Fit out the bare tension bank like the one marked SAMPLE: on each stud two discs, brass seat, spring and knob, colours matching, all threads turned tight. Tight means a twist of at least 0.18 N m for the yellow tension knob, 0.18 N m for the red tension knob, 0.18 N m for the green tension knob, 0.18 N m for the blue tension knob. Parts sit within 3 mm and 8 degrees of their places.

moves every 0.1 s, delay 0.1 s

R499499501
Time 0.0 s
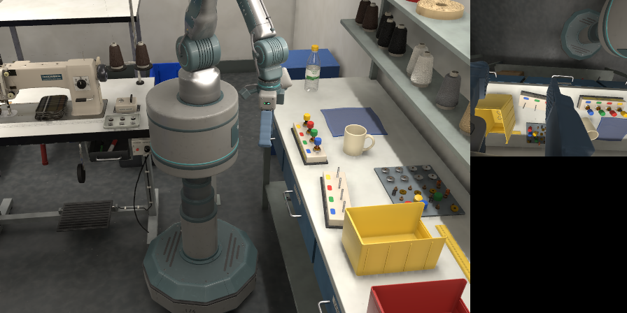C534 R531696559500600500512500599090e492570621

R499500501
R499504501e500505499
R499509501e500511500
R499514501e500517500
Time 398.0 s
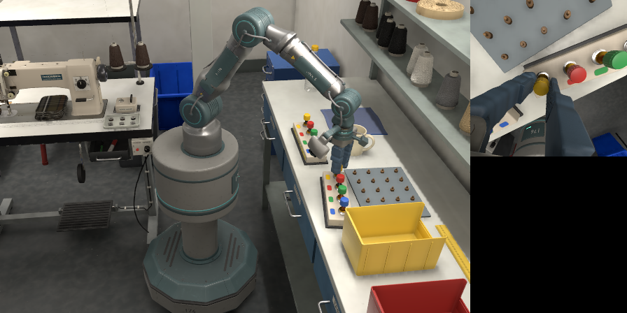C534 R592745580500600500433500426024e520635622

hold
hold
R498498502500516500500
R497498503500533500500
R497498505500547500500
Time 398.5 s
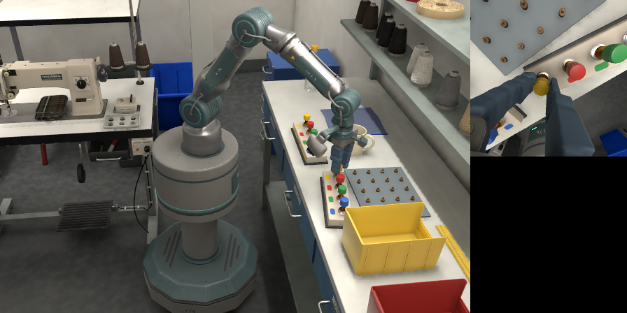C534 R591745581500600500418500443024e519635623

R497498506500555500500
R498498507499560500500
R500498507499560500500
R501498507500560500500
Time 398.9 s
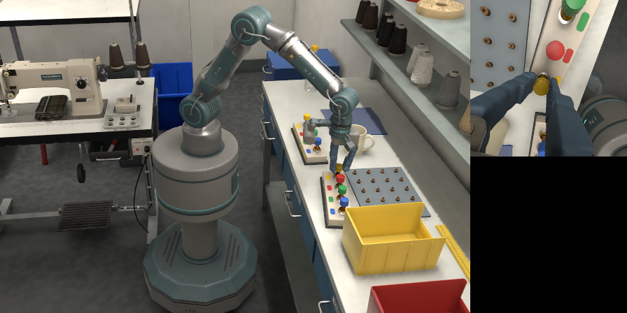C534 R591745583500600500403500523024e519634624

R503498506500560499500
R504498505500560499500
R505498504500560499500
R506498503499560499500
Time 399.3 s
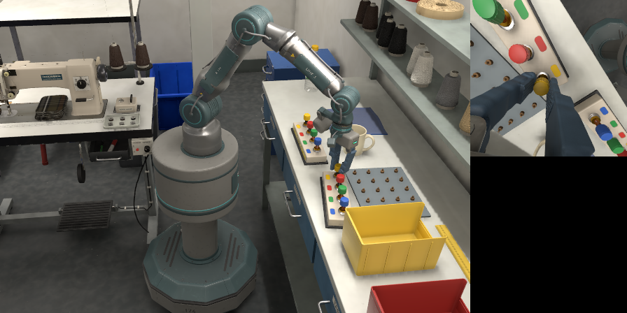C534 R592746585500600500455500589024e520634625

R506498502499560499500
R507498500499560499500
R506498498499561499500
R506498497499561499500
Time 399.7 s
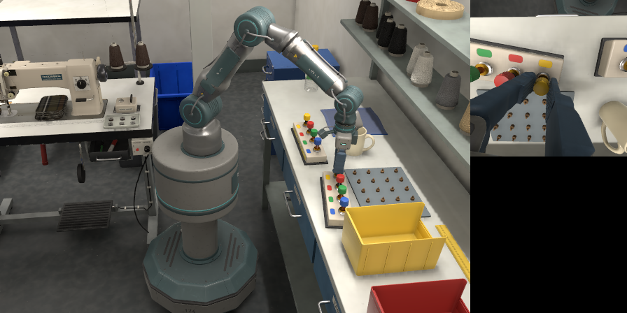C534 R595746585499600501540500592024e521635624

R505498496498560499500
R504498495498560499500
R503498494498560499500
R501498493498560500500
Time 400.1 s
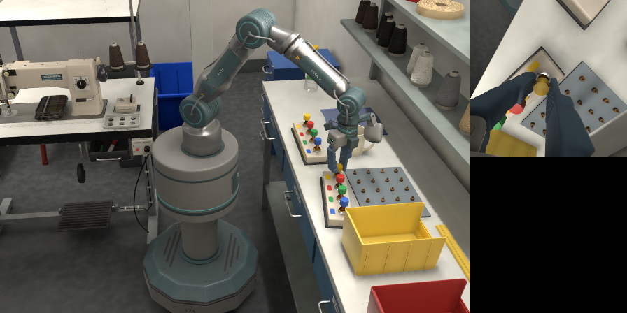C534 R596746583500600501596500527024e523636623

R500498493498560500500
R498498493499560500500
R497498494499560500500
R495498494499560500500
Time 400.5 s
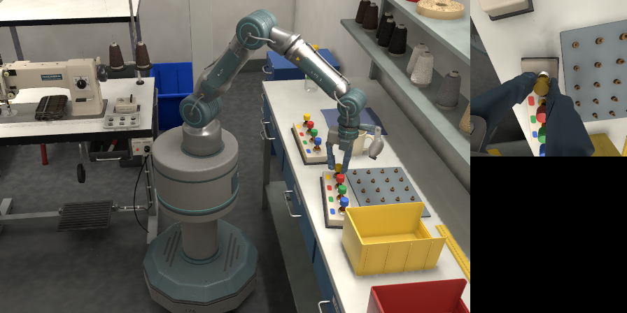C534 R596746581500600501583500444024e523637622

R494498495499560500500
R493498497499560500500
R493498498499559500510
R493498499499552500509
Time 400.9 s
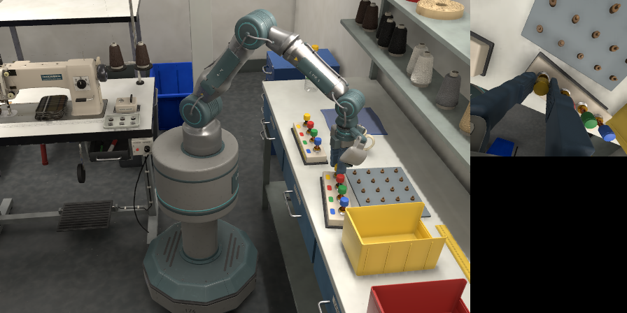C534 R594746579500600500511500401024e521636622

R494498500499542500500
R496498502500525500500
hold
R499499501
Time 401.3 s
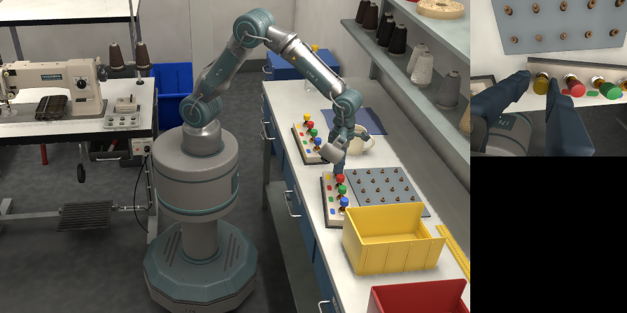C534 R593745579500600500471500404033e520635622

hold
hold
hold
R501498499500485500500
R502498497500470500500
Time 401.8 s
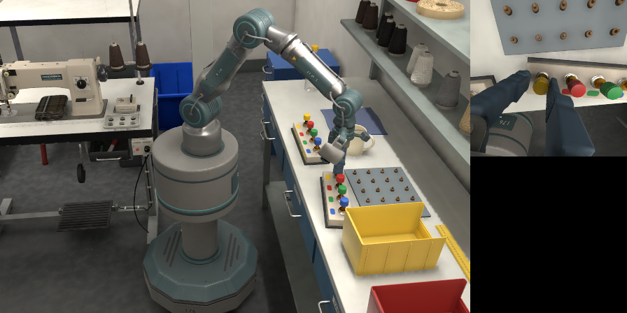C534 R593745579500600500479500402033e521636622

R504499498500457500500
R506499501500449500500
R506499504500445500500
R506499505500445500500
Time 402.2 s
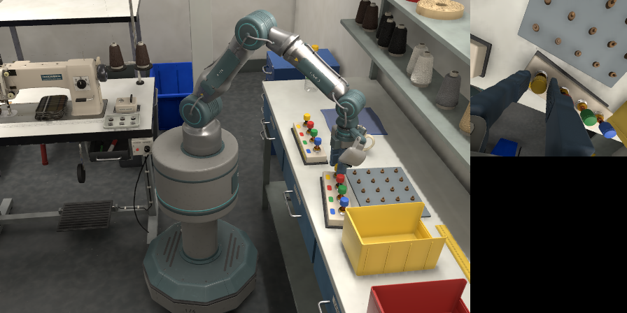C534 R595745579500600500547500412033e522637621

R505498506500445500500
R504498507500445500500
R502499508500445500500
R500499508500446500481
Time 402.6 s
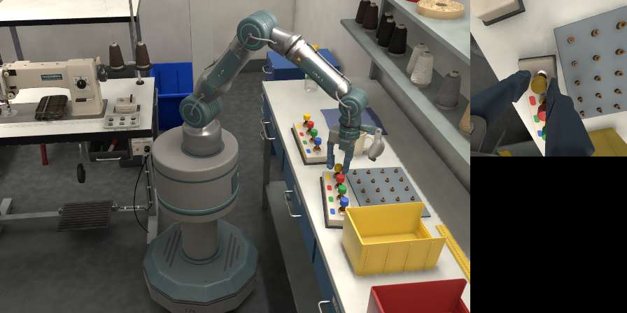C534 R597745581500600500596500472033e523637622

R498498506500453500500
R496498505500463500500
R499498502500478499500
hold
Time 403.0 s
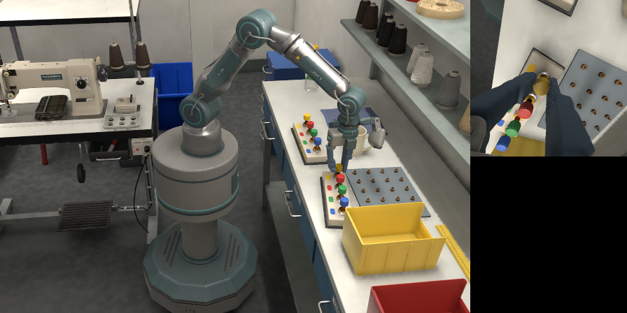C534 R596746583500600500597500526023e522636623

hold
hold
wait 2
R500498499500515500500
R500498497500529500500
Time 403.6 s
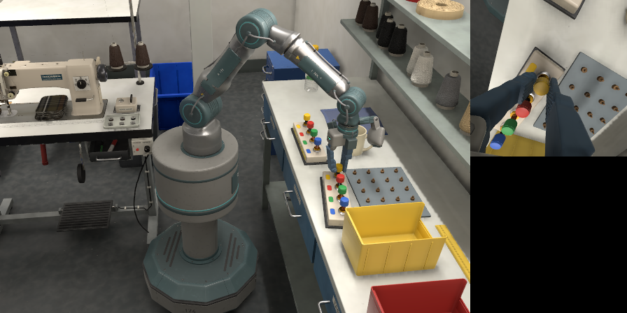C534 R596746583500600500598500520023e523636623

R500498496500536500500
R499498496500535500500
R499498497500524500500
hold
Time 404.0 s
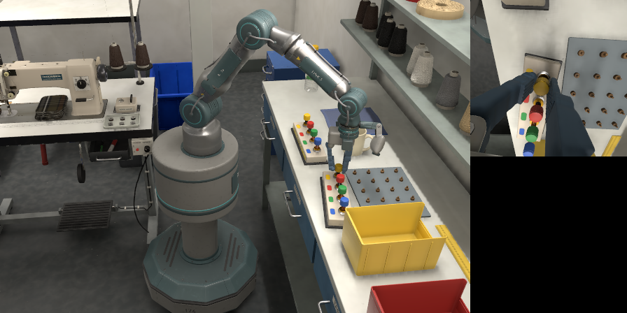C534 R596746582500600500598500478023e523637622

hold
hold
R499498498499517499500
R498498496499531499500
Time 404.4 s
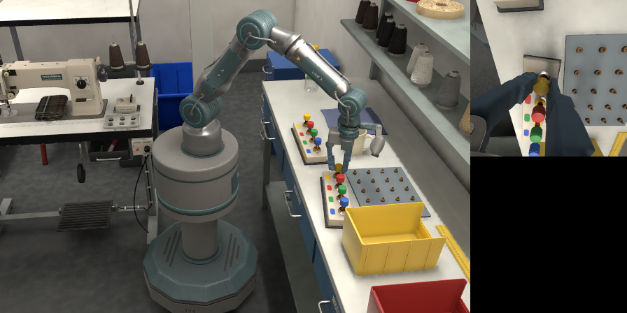C534 R596746582500600500595500470023e523637622

R498498496499538499500
R497498496499536500500
R497498497500525500500
hold
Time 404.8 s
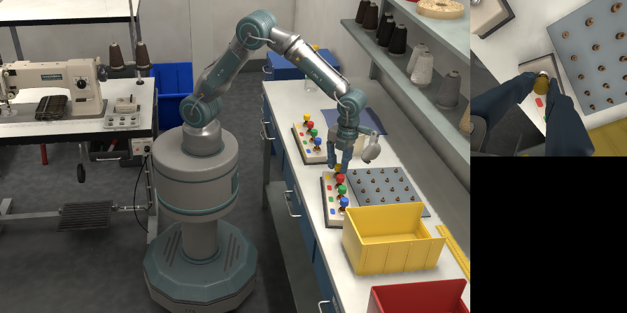C534 R596746580500600500573500432025e522637622

hold
hold
R500498501500502500510
R500498501500501500508
hold
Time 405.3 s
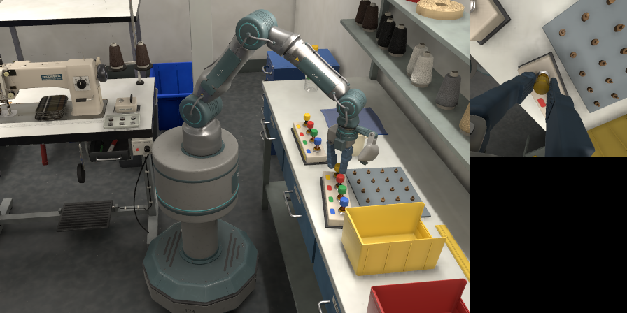C534 R596745580500600500572500431030e522637622

hold
hold
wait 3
R500496500
R501492499
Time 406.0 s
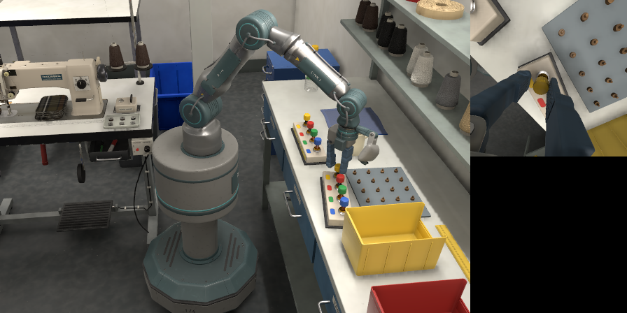C534 R596745580500600500572500430033e522637622

R500485499
R500479500499500500500
R504479500499497499500
R509483499499493497500
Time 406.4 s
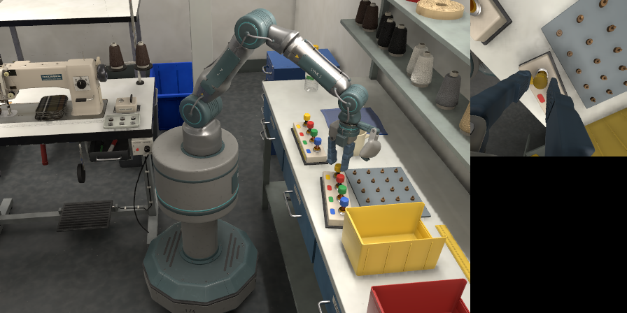C534 R596739580500600500572500430033e521635623

R516490496498488495500
R523495495498484492494
R530501495499478490500
R533506494499475488500
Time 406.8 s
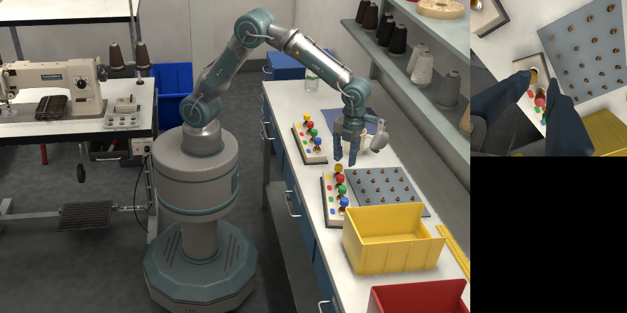C534 R605736578509600499584492446033e523637622

R535512494500473486500
R534515496501473485494
R532517497502474486500
R528518497502477487500
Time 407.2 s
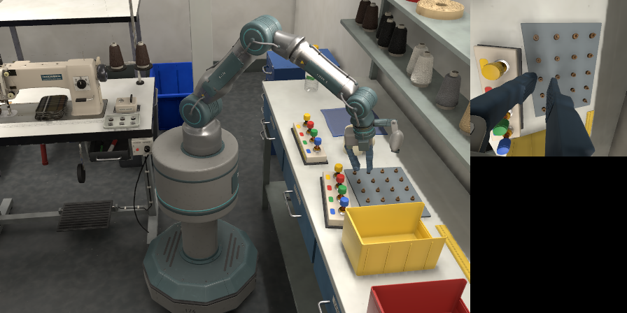C534 R619742575527596506595475481021e528643616

R523517498503481489500
R517516499503485491500
R510513500502490494500
R505511501501494497500
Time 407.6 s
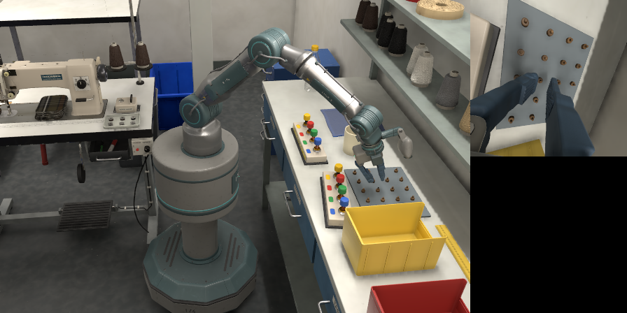C534 R629749574537591518592462505021e533650610

R502507502
R501504501501499499500
R500502501
hold
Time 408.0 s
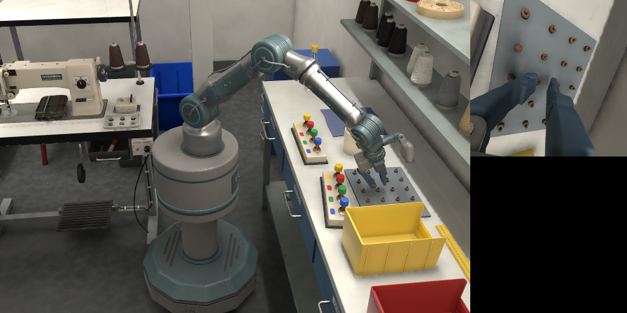C534 R630752574538590521591460508021e535651608

hold
hold
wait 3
R498501502
R498503502
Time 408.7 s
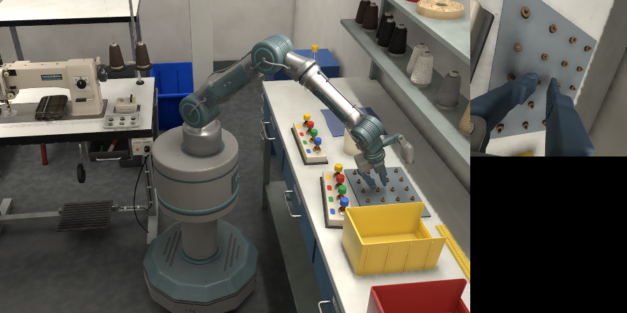C534 R630753574538590521591460508021e535651608

R499505502
R499505501
R499506501
R499506501500500500494
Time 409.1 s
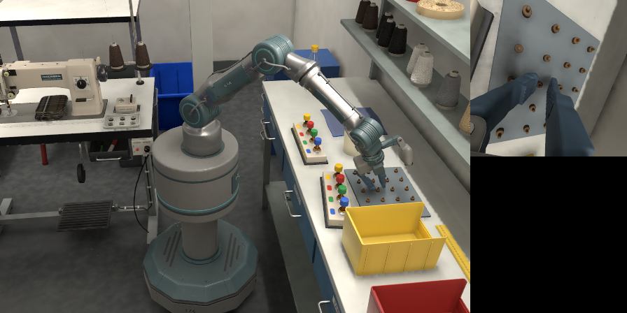C534 R629755575538590521591460508021e535652608

R498506501
R497504501499500500490
R497502500
R499501501
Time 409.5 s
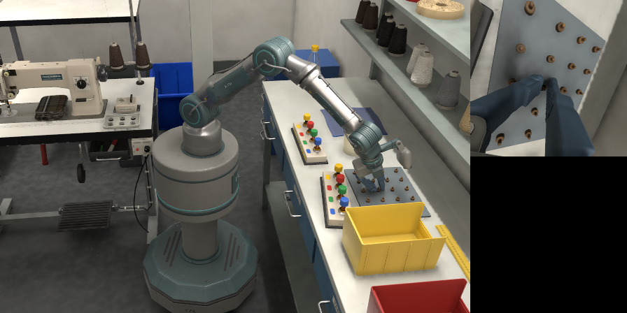C534 R629758574538590520591460508011e536653608

R499501501
hold
hold
hold
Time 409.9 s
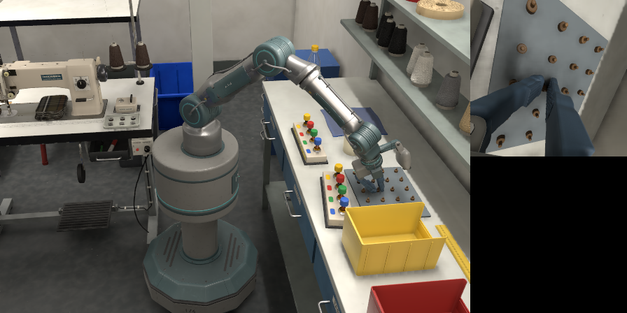C534 R629759574538590520591460508011e536653608

R502498501
R505498502
R510499502
R516500503
R523500504
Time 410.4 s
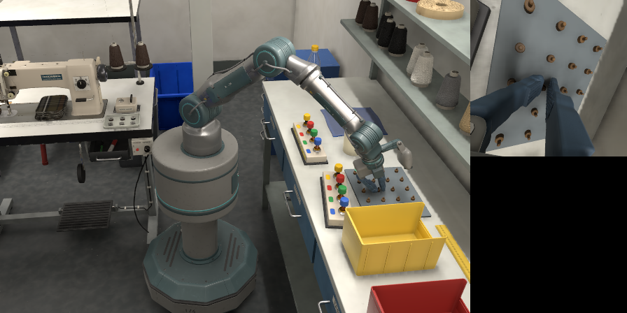C534 R631758575537591520592460508011e538655608

R527500504
R530500504
R531500505
R530500505
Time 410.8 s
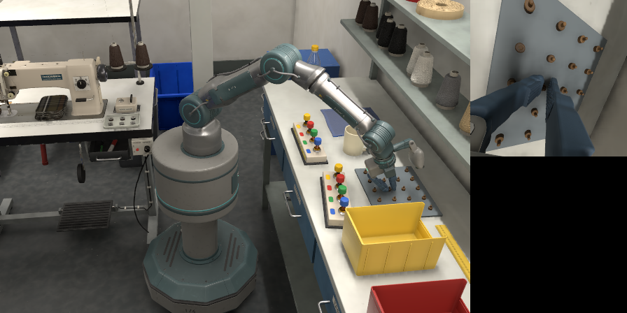C534 R642758576537591520592461508011e545662608

R528500504
R525500504
R520500504
R514500503
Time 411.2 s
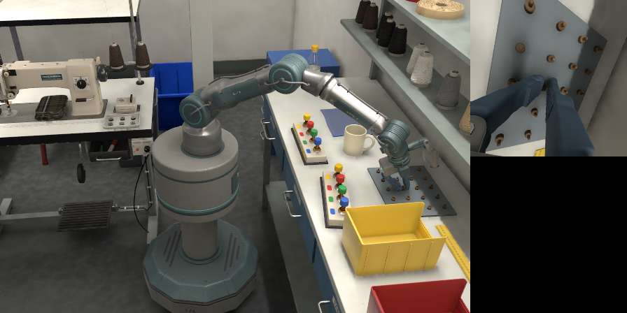C534 R653758577537591520592461508011e550670608

R509500502500500499510
R505498502
R503497502
R501496502
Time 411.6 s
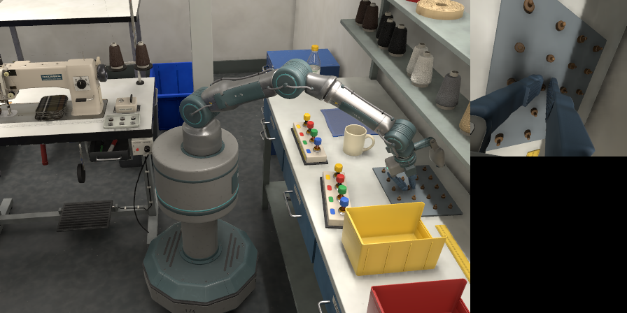C534 R657758578537591520592461508020e552672608

R500496502
hold
R500497501
hold
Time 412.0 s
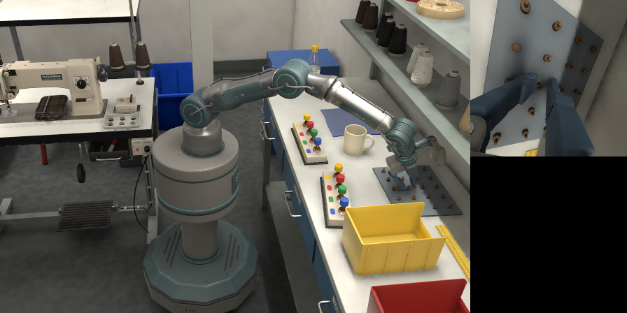C534 R657757578537590520591460508021e552672608

hold
R499493501
R498487501
R495484500501501500500
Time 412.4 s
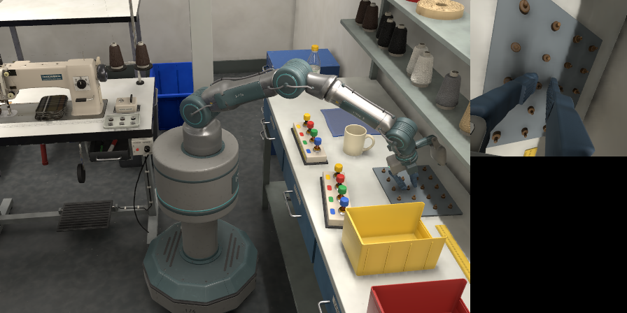C534 R657755578538590520591460508021e551671608

R490485498503501501500
R479487494506501502500
R466487491509502503515
R452485490508503505500
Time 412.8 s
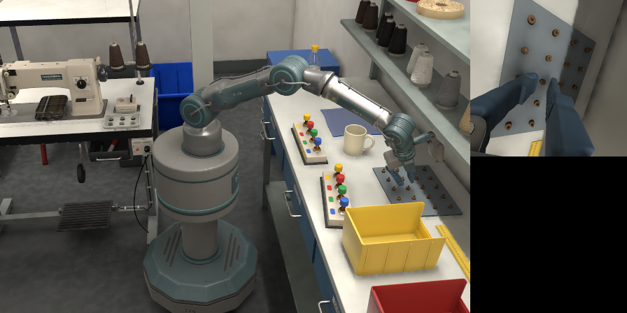C534 R649750575536590527593462503021e547667605

R443480493504503508500
R439473497498502511500
R439468499493501512514
R440471500490499512500
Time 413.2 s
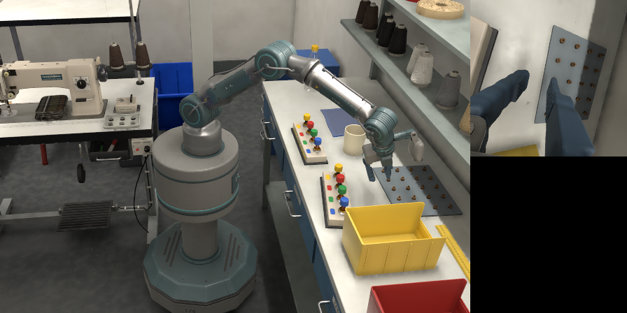C534 R625740573525593525597474499049e534651608

R441478499488498511500
R447488499489497508500
R455494499490497506500
R467499499493497504500
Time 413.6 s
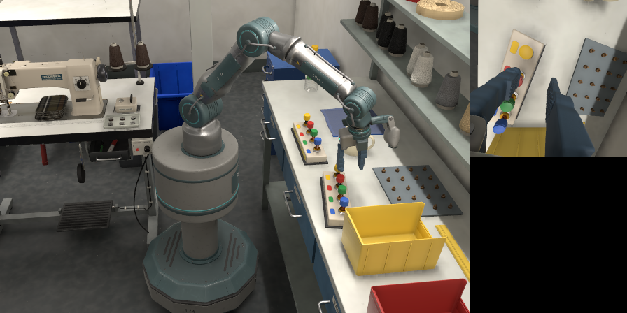C534 R603734572514598511599485505050e521638616

R479500500495498502500
R488500500
R493499501498500501500
R495499501
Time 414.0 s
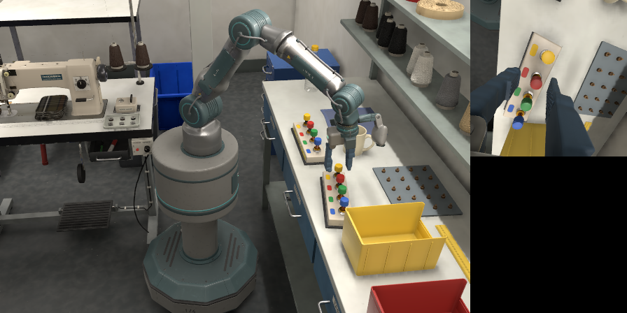C534 R597735571513599507599487507050e517635618

hold
hold
hold
R497495501
R495490501
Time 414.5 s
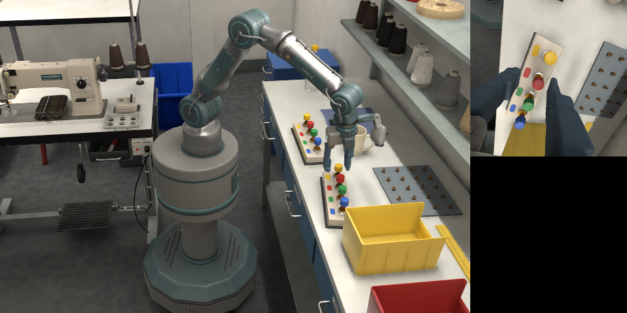C534 R596735571512599506599488508050e517635619

R492483501
R489476500
R486468499
R484463499
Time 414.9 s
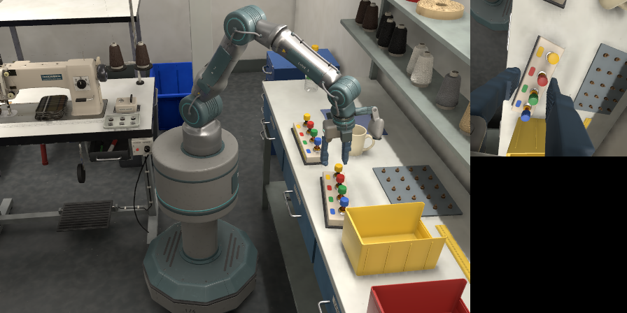C534 R592726571512599506599487508050e512632621

R485465500
R487471501
R491481501
R494487500
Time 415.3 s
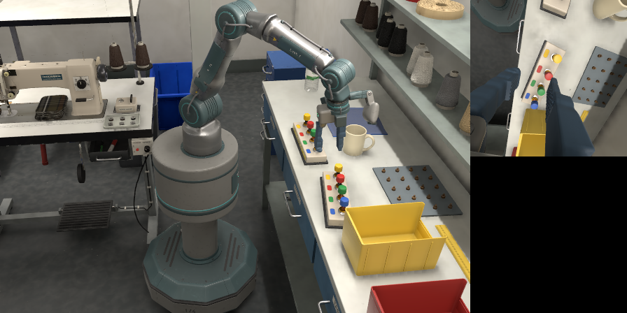C534 R587714571512599506599487508050e506629624

hold
hold
hold
hold
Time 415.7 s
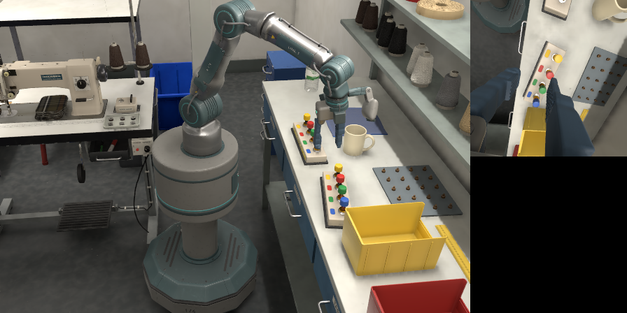C534 R586713570512599506599487508050e506628624

hold
hold
hold
hold
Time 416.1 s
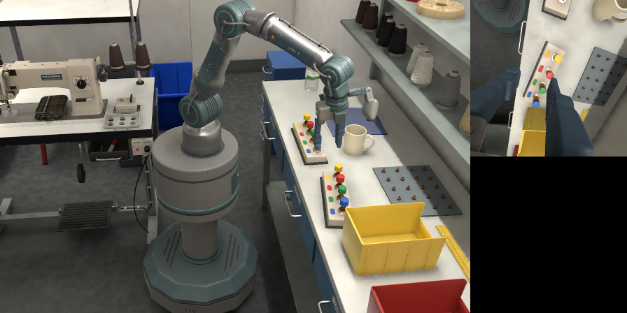C534 R586713570512599506599488508050e506628624

hold
hold
hold
hold
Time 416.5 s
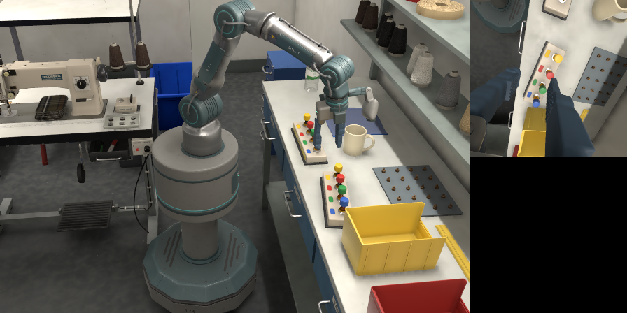C534 R586713570512599506599488508050e506628624

done
